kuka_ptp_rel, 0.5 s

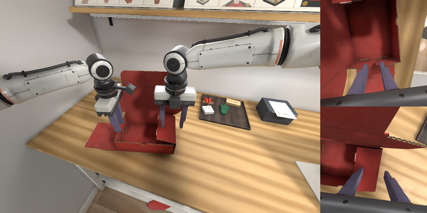R joints 110 14 -115 85 112 -73 67, 482 -47 103, 0 0 -100, -7 -100 0, 62. L joints 88 36 -88 92 88 -91 -38, 498 173 78, 1 0 -100, -100 6 -1, 34. Torso joints 397. Base. Head 0 42. Camera 151 0 494, 75 0 -67, 0 -100 0

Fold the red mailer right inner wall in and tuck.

R: PTP_REL {A1 -3.04, A2 -0.74, A3 -1.13, A4 -0.11, A5 -2.67, A6 2.70, A7 1.19}
R: GRIP(59.2)
L: PTP_REL {A1 -0.01, A2 -0.01, A3 0.00, A4 -0.06, A5 0.00, A6 0.01, A7 -0.05}
L: GRIP(35.4)
